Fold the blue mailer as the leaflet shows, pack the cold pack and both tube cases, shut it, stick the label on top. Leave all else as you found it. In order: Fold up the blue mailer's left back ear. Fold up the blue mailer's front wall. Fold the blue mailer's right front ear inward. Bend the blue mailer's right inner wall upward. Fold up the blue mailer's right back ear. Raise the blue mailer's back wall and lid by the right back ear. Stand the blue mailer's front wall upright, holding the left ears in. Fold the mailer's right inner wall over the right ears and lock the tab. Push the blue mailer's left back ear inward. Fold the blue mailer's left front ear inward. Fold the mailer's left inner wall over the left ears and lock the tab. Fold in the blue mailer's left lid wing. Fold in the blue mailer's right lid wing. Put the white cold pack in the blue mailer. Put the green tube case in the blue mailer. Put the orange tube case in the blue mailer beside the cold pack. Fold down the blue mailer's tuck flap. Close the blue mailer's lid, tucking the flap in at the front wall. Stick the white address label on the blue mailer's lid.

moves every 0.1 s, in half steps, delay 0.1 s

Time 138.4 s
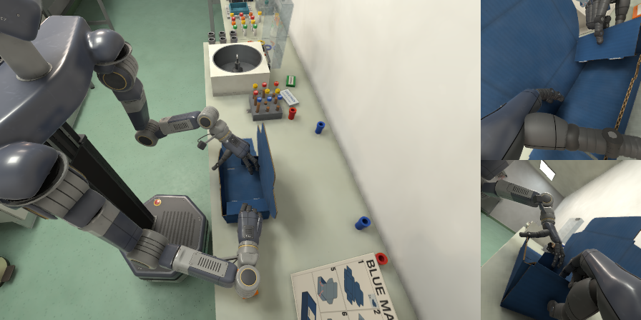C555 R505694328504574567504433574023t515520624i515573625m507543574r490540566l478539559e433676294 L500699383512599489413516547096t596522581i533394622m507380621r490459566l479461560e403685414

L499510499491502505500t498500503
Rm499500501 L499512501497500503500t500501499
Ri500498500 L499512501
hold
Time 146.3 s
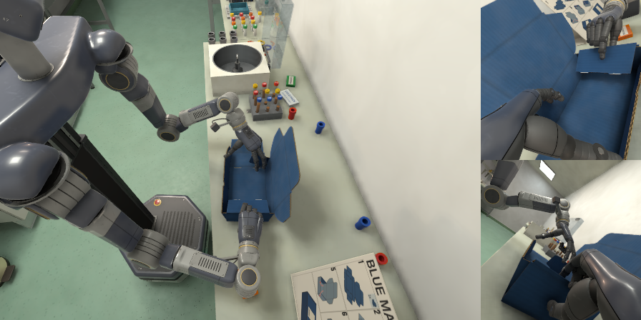C555 R505694328504574567505433574023t515520624i515573625m507543574r490540566l478539559e433677294 L507691384498599484423509563096t569525604i533394622m507380621r490459566l479461560e425682418

Ri500497499 Lt507502494
Lt507499496
Rm500500501 Lt508498495
Ri500497500 Lt511498491
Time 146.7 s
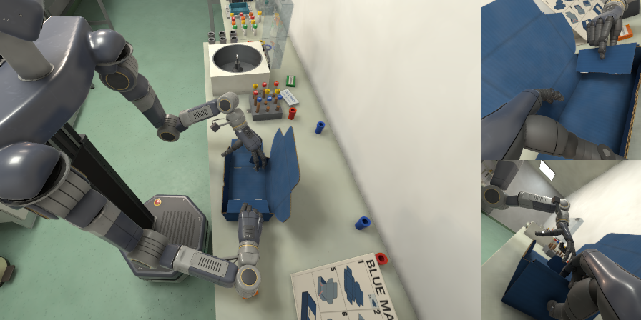C555 R505694328504574567505433574023t515520624i515573625m506543574r490540566l478539559e433677294 L507691384498599484423509563096t578528596i533394622m507380621r490459566l479461560e424682418

Lt512497491
Lt510497492
hold
hold
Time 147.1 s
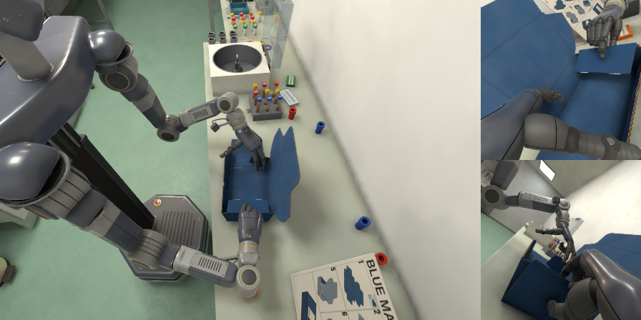C555 R505694328504574567505433574023t515520624i515574625m506543574r490540566l478539559e433677294 L507691384498599484423509563096t592522588i533394622m507380621r490459566l479461560e424682418

L508510500499502501500
Ri500497500 L518520502497504503500
L515522502
L505520503
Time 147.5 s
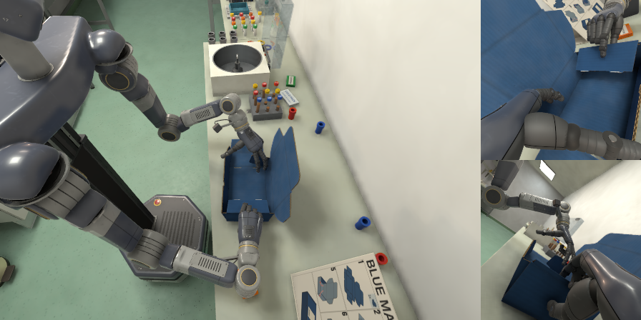C555 R505694328504574567505433574023t515520624i515574625m506543574r490540566l478539559e433677294 L509693384496598483424508564096t593523586i533394622m507380621r490459566l479461560e426681418

Rm500501501 L494518500
L487516498
L482518498500502500500
L482518498
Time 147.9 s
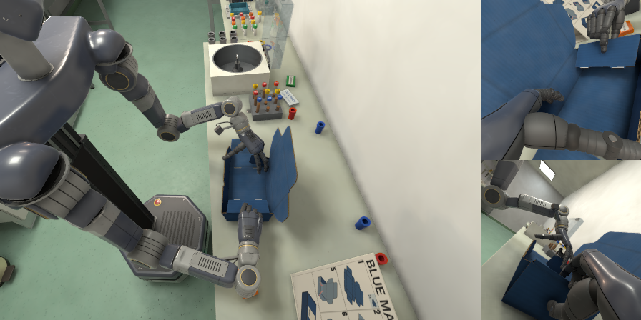C555 R505694328504574567505433574023t515520624i515574625m506544574r490540566l478539559e433677294 L509696384497598483424509564096t593523586i533394622m507380621r490460566l479461560e424682418

L485518498500500500500
L487520498502500496500
Ri501496500m500500501 L492520500505498490500
L497512500508498485500
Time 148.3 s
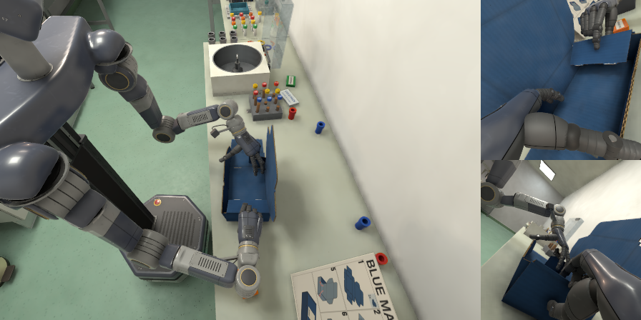C555 R505694328504574567505433574024t515520624i515574625m506544574r490540566l478539559e433677294 L507700383501599484424511564096t593523585i533394622m507380621r490460566l479461560e417684416

L499510499508500491500t499502499
Lt496503502
Ri500497499 Lt493504505
Lt490503509
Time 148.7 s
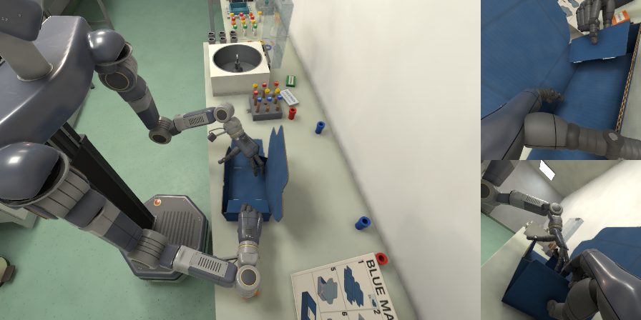C555 R505694328504574567505433574023t515520624i515573626m506544575r490540566l478539559e433676294 L507700384506599487425512564096t595525580i533394622m507380621r490459566l479461560e416684416

L497506500t491501510
L499494499496502504500t494498509
L500480500492506509500
Rm500499500 L505474503494508511500t503498499
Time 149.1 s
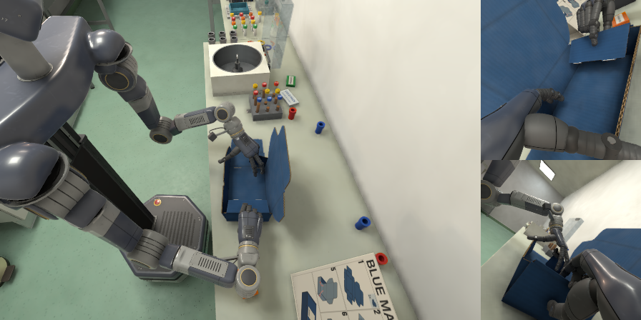C555 R505694328504574567505433574023t515520624i515573625m506544575r490540566l478539559e433677294 L507699383502599485425511565096t590525587i533394622m507380621r490459566l479461560e420683417

L508472503497510508500t503500497
L518476508498518504500t504500495
Ri500498500 L525482513499522501500
Rm500501500 L519490510499516499500t501500499
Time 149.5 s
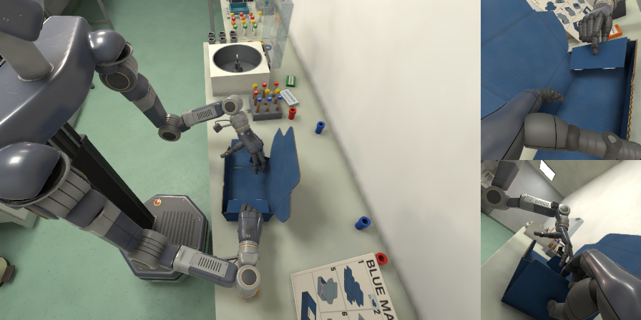C555 R505694328504574567504433574023t515520624i515573625m506543574r490540566l478539559e433677294 L510694384494598483432508573096t593524585i533394622m507380621r490459566l479461560e430680419

L505496503
hold
hold
hold
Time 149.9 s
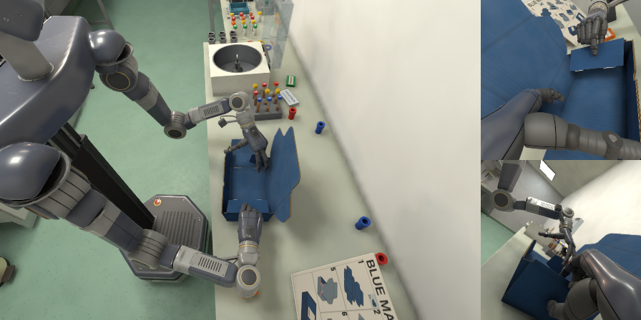C555 R505694328504574567504433574023t515520624i515573625m506544574r490540566l478539559e433677294 L511693385494598483435509576096t594523585i533394622m507380621r490459566l479461560e431679420

hold
L501510499496494498500
L503520500493490498500
L497520500493490501500
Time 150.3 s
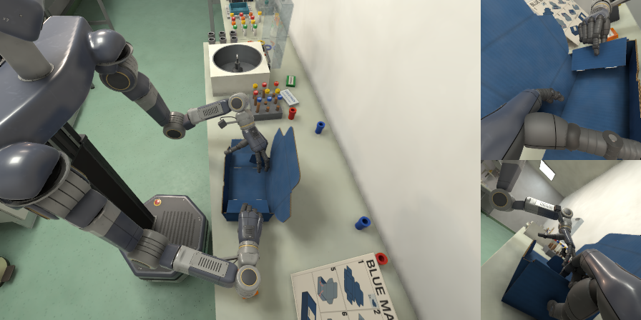C555 R505694328504574567505433574023t515520624i515573625m506544574r490540566l478539559e433677294 L512695385495598480433511573096t594523585i533394622m507380621r490459566l479461560e429680419

Rm499500501 L490514501496494501500
L483516499
L482518500
L482520500
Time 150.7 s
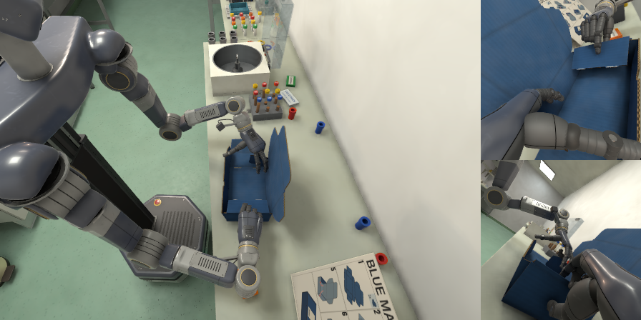C555 R505694328504574567505433574023t515520624i515573625m506544574r490540566l478539559e433676294 L509697385497598478431513571096t594523585i533394622m507380621r490460566l479461560e425682418

L484522501501500501500
Rm500500501
hold
Rm501500501 L496516501501500507500
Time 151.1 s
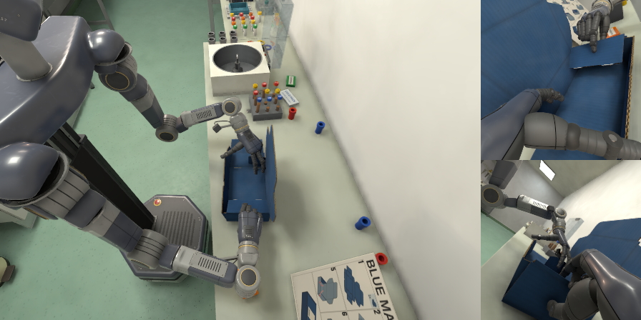C555 R505694328504574567505433574023t515520624i515573625m506543574r490540566l478539559e433676294 L508698385499598479431515571096t594523585i533394622m507380621r490459566l479461560e423682418

hold
hold
L496520498503498500500
L497522500504496496500
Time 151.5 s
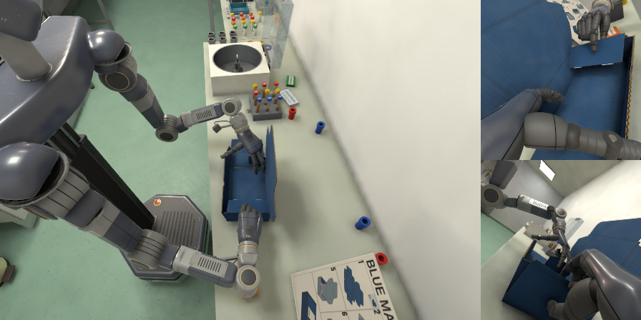C555 R505694328504574567504433574023t515520624i515573625m507543575r490540566l478539559e433676294 L508698385501598480430515570096t594523585i533394622m507380621r490460566l479461560e422683418

Rm499500500 L496520501503496500500
Lt498502500
Lt496503501
Lt495503503
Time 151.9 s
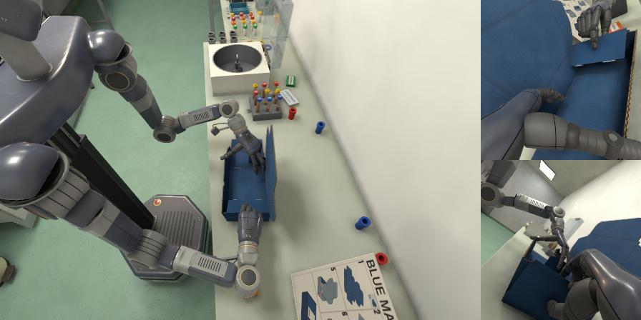C555 R505694328504574567505433574023t515520624i515573625m506543574r490540566l478539559e433676294 L508699385503598481429515569096t594525582i533394622m507380621r490459566l479461560e420683417

Lt500499502
Rm501500500 Lt506492499
L497516500t507493497
Lt506497494
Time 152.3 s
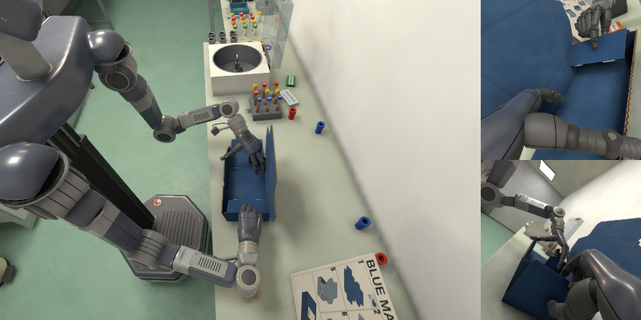C555 R505694328504574567504433574023t515520624i515573625m507543574r490540566l478539559e433676294 L508699385503598481429515569096t598519582i533394622m507380621r490460566l479461560e420683417

Ri501498499 Lt502498500
Lt496501505
Lt494503506
Rm499500500 Lt491507507
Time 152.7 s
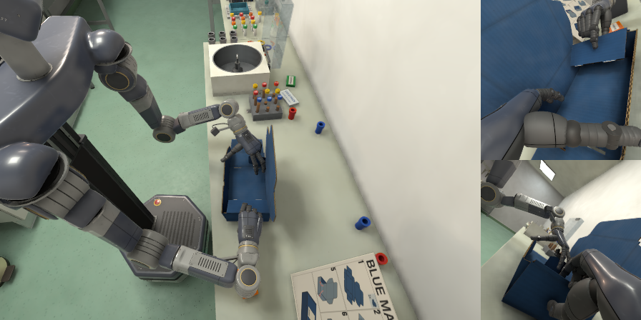C555 R505694328504574567505433574023t515520624i516573625m507543574r490540566l478539559e433676294 L508699385504598481429516569096t600514583i533394622m507380621r490460566l479461560e420683417

Lt489504510
Lt489502511
Ri500499500 Lt489502511
Ri499498501 Lt493498509
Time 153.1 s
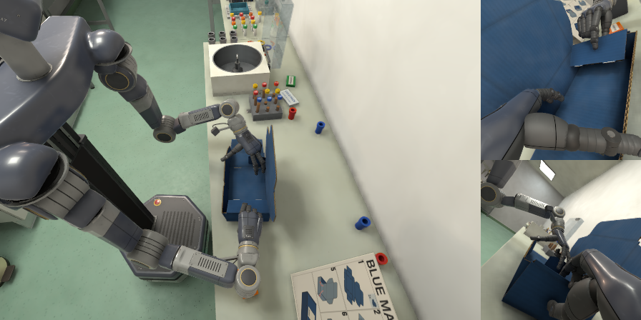C555 R505694328504574567505433574023t515520624i516574625m506543574r490540566l478539559e433676294 L508699384502598481429515569096t595518586i533394622m507380621r490459566l479461560e421683417

L498516504501502501500t497496505
hold
hold
Lt510492490
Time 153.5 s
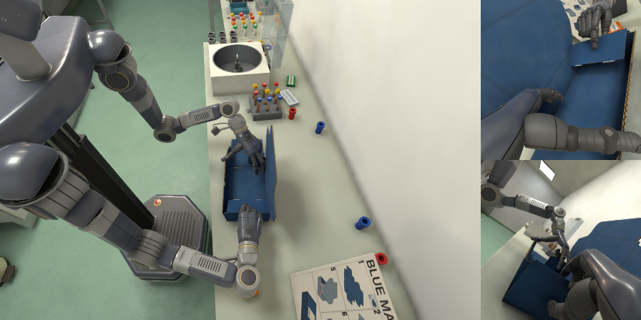C555 R505694328504574567504433574023t515520624i515574626m506543574r490540566l478539559e433676294 L508699385502598482429514569096t596516585i533394622m507380621r490459566l479461560e421683417

Lt504492501
Ri500498499 Lt503489503
Lt498493507
Lt493497510
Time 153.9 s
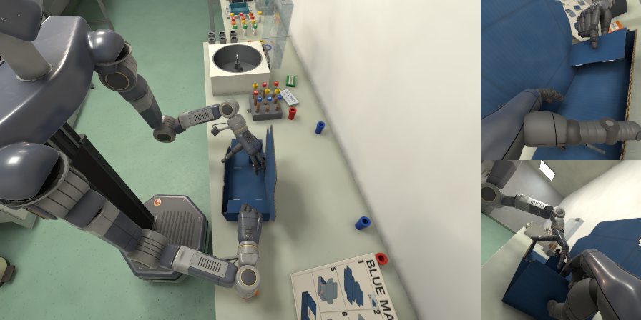C555 R505694328504574567504433574023t515520624i515573626m506543574r490540566l478539559e433676294 L508699385503598482430515569096t602508583i533394622m507380621r490459566l479461560e420683417

Lt489499513
Rm501500501 Lt488499514
hold
Rm500501501 Lt491497511
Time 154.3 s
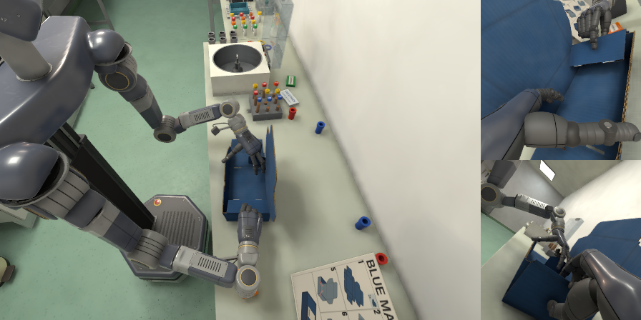C555 R505694328504574567504433574023t515520624i515574625m507543574r490540566l478539559e433676294 L508699385501598481429514569096t599508587i533394622m507380621r490459566l479461560e421683417

hold
hold
L499522501503496495500
L500526500503492492500
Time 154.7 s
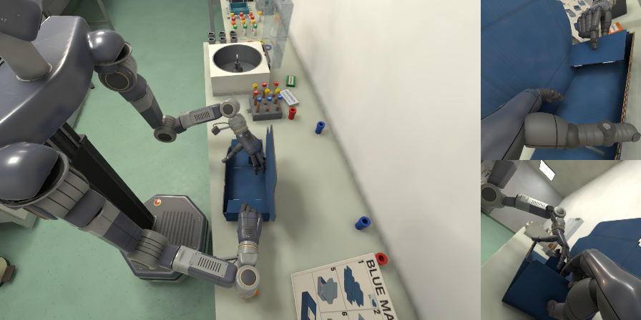C555 R505694328504574567505433574023t515520624i515574625m506544574r490540566l478539559e433676294 L508699385503598482429515568096t599508587i533394622m507380621r490459566l479461560e420683417

L499524501503494495500
hold
L499524501m501500500
Lm501501500
Lt495497508
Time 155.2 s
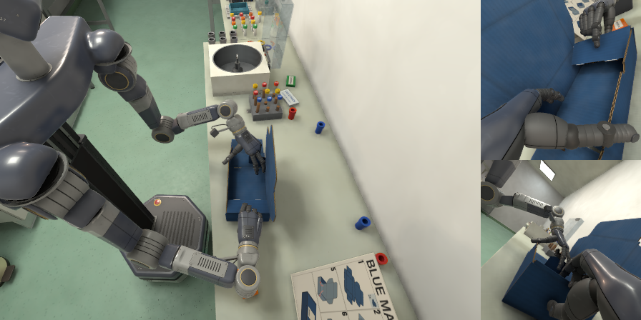C555 R505694328504574567504433574024t515520624i515574625m506544574r490540566l478539559e433676294 L509699385505598482427516567096t597507589i533394622m508380621r490459566l479461560e419683417

Rm500499500 Lt496489507m501501500
Ri501498500 Lt497488505
Lt495489508
Lt493491512
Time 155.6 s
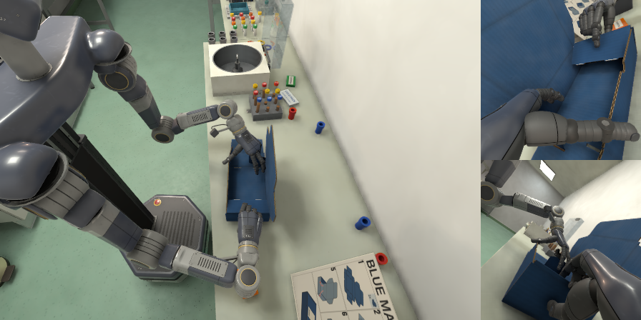C555 R505694328504574567504433574023t515520624i515574625m506543574r490540566l478539559e433676294 L509699385506598483428516567096t599506586i533394622m509381621r490459566l479461560e419683417

Lt495492511
Ri500498500 Lt497492507
hold
Rm500501501
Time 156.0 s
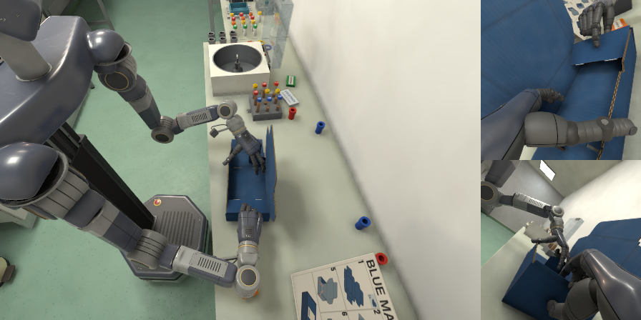C555 R505694328504574567504433574023t515520624i515574625m506543574r490540566l478539559e433676294 L509699385506598483428516567096t601502587i533394622m509381621r490459566l479461560e419683417

hold
hold
R496506498494502500500t500505500i500499500
R493510495487502501500
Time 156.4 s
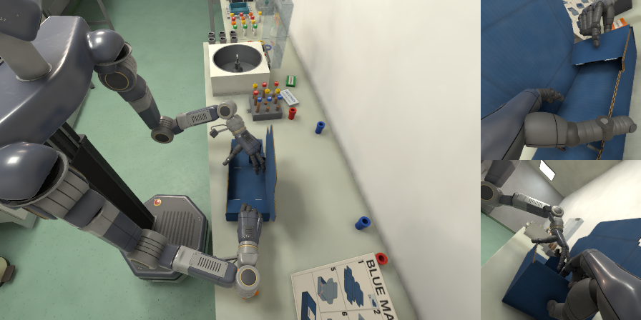C555 R504694328505575566505434575023t515521624i515574626m506544575r490540566l478539559e432677294 L509699385507598483428517567096t601501586i533394622m509381621r490459566l479461560e418683417

R494512500483500502500i500499500m500500499 L497522500
R497514505483498502500t499504500i500498500m500499500
R497516505484496503500t499504500i500498500m500499500
R497516505484496503500
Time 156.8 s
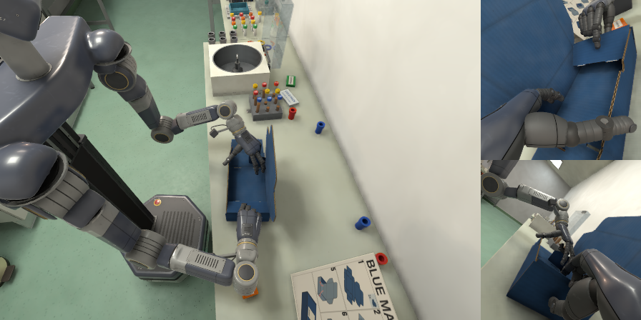C555 R504695327505581558505442581019t515526624i515577626m506544573r490540566l478539559e432677294 L509699385507598483428517567096t601501586i533394622m509381621r490459566l479461560e418683417

R498520507486498502500t500504500
R498522507489498502500
R497522505493498504500t500503500
Rt500503500
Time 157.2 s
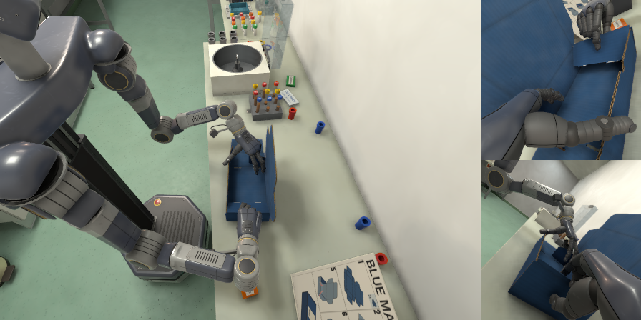C555 R504695327504586551503449586015t515531624i515577626m506545572r490540566l478539559e433676293 L508699385507598483428517567096t601501586i533394622m509381621r490459566l479461560e419683417

Rt500503500
Rt500503500
Rt501504499i501492499
R497522505496498504500t501506498i501490499m500499500r500501499l500501499 L499522501500502503500
R497520505r500501498l501501498 L499520501498506504500
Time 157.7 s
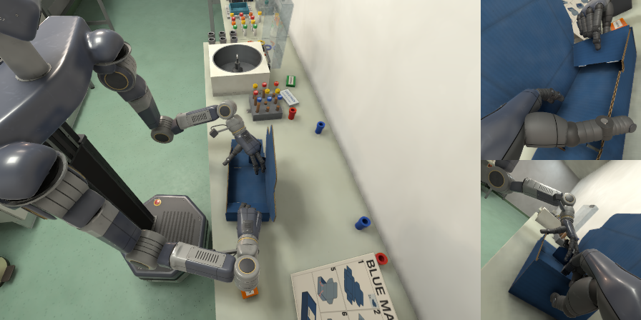C555 R504695327504586550503449586012t515533624i515575626m506545572r490540566l478539559e433676293 L508699385506598482429517568096t601500586i533394622m509381621r490459566l479461560e419683417

R497520505494500505500m500499499 L499520501498506504500
Rt500506498i501492498r500500498 L497520503497506503500t498494504
R497518503496498504500l500500499 L498520504t497493506
R497518503496498504500i501493499 Lt495494507
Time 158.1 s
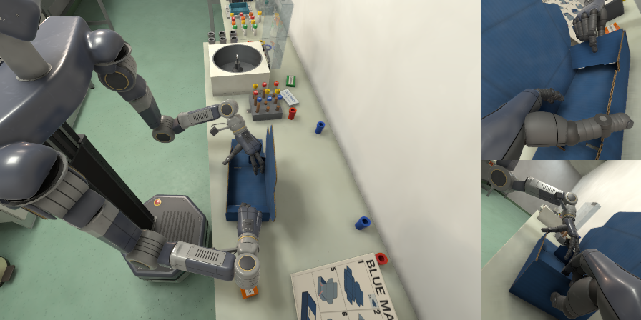C555 R504695327504587548504451587011t515534624i515572625m506546570r490541564l479540557e433676293 L508699385505598481432518571094t601496587i533394622m509381621r490459565l479461560e420683417

Lt494494508
Lt492494510
Lt491494511
hold
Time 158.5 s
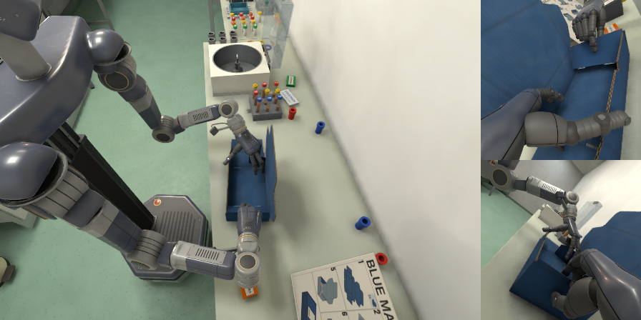C555 R504695327503588547503453588010t515534624i515572625m506546570r490541563l479540557e433676293 L508699385505598480432518571091t601494587i533394622m509381621r490459565l479461560e420683417

hold
hold
R496520504497500503500 L501520501500500503500
R495524507496500504500 L503518503498502504500
R497526508496500504500 L503518503498502504500
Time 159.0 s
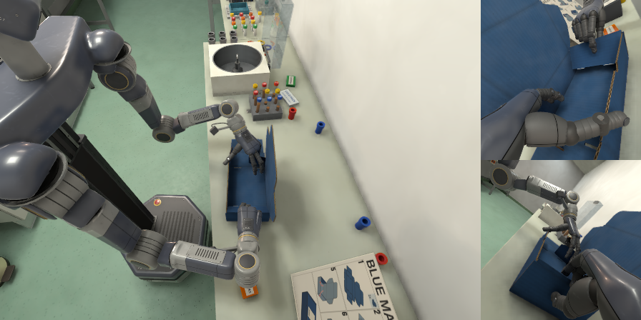C555 R504695327504589546503454589010t515534624i515571625m506546569r490541563l479540557e433676293 L508699385503598480432517572090t600493589i533394622m509381621r490459565l479461560e420683417

R495530510496498504500 L503518503498502504500
R495530510496498504500
hold
hold
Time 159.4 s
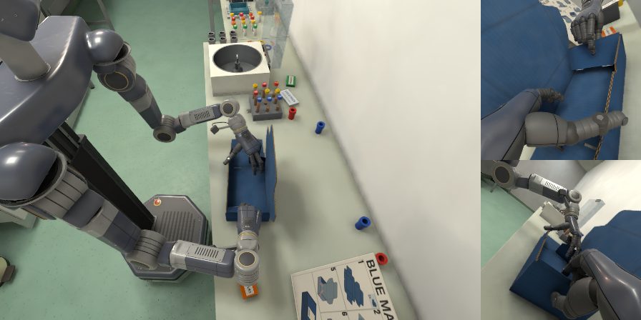C555 R504695327504590544503456590009t515534624i515570625m506546568r490541563l479540557e433676293 L507699385503598479433517572090t599492589i533394622m509381621r490459565l479461560e421683417

Rt502483500i500501500m500501501
Rt504478500i500501500
Rt506474500
Rt500486499i500498500
Rt497499500i500498500
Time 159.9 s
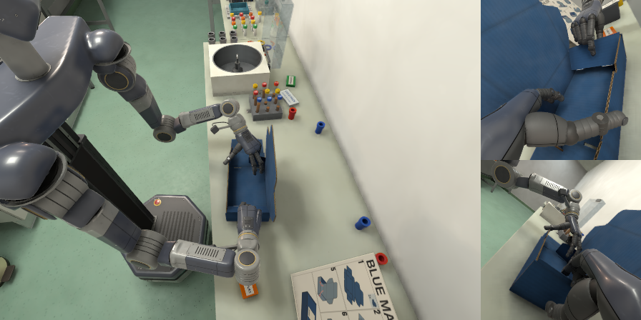C555 R504696327504590544503455589034t520511624i515572625m506548566r490541563l479540557e433676293 L507699385503598479433517572090t599492589i533394622m509381621r490459565l479461560e421683417

Rt496506500
hold
hold
hold
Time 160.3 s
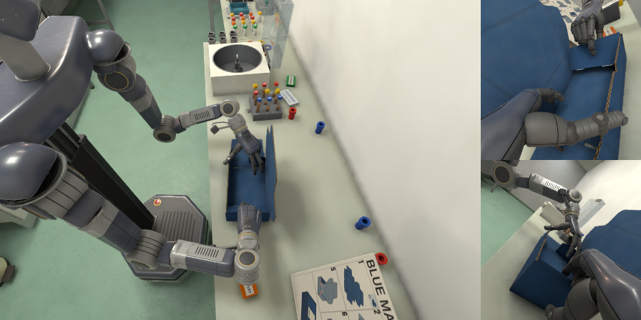C555 R504696328504589544503455589030t516515624i515572625m506548566r490541563l479540557e433676293 L507699385503598479433517572090t599492589i533394622m509381621r490459565l479461560e421683417

hold
Lt499501500
Lt501500498
hold
Lt501498499
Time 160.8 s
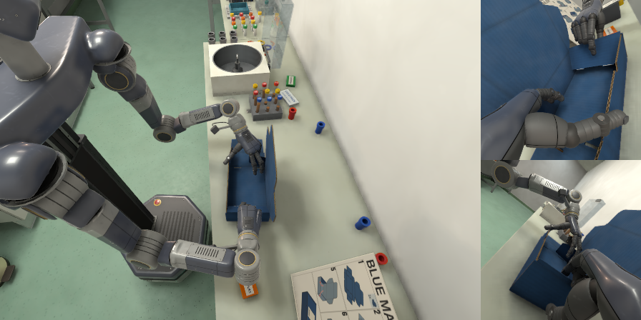C555 R504696328504589544503455589030t516515624i515572625m506548566r490541563l479540557e433676293 L508699385503598479433518572090t601492587i533394622m509381621r490460565l479461560e421683417

Lt500497500
Lt499496500
hold
hold
hold
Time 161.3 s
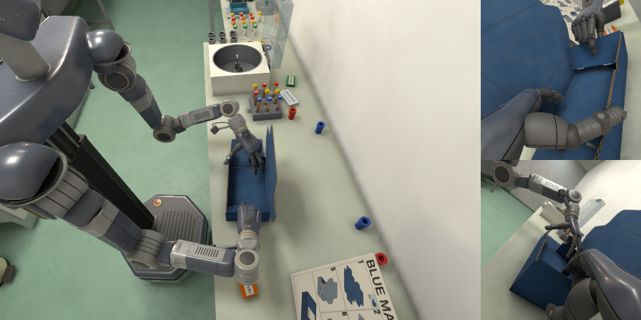C555 R504696328504589544503455589030t516515624i515572625m506548565r490541563l479540557e433676293 L508699385504598479433518572086t601488585i533394622m509381621r490460565l479461560e420683417

hold
Ri504494501
hold
hold
Rm500498504
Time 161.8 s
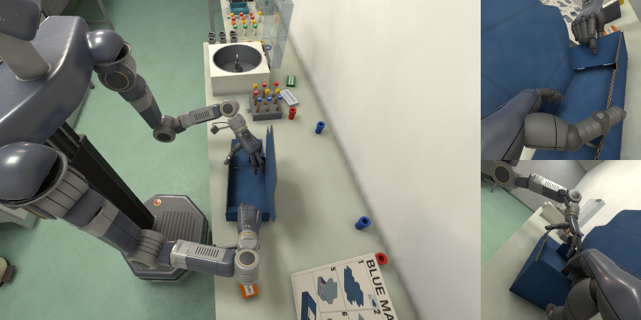C555 R504696328504589544503455589029t516515624i519570627m506548565r490541563l479540557e433676293 L508699385504598479433518572086t601489585i533394622m509381621r490460565l479461560e420683417

hold
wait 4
R495528507
R495528510
R497528511
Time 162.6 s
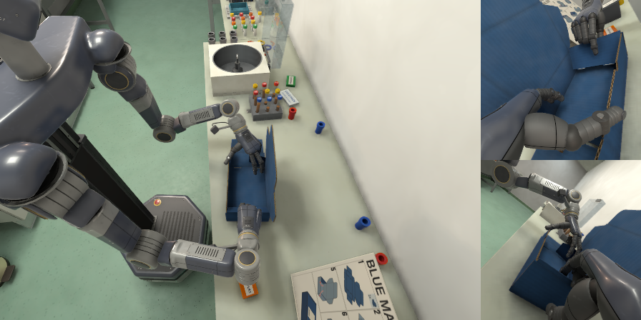C555 R504696328504589544503455589028t516515624i519569627m506548565r490541563l479540557e433676293 L508699385504598479433518572086t601489585i533394622m509381621r490460565l479461560e420683417

R495528512
hold
hold
R497528511505500506500
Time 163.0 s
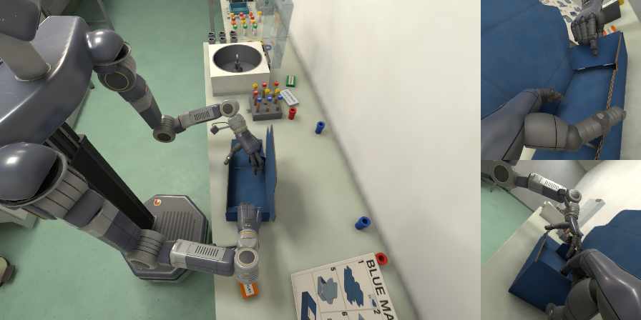C555 R504696328504589544503455589027t516515624i519568627m507547564r490541563l479540557e433677294 L508699385504598479433518572086t601489585i533394622m509381621r490460565l479461560e420683417

R496528514514500504500
R496528514517498504500
R498530515517498504500i501497500
R498530515512498505500i502496500
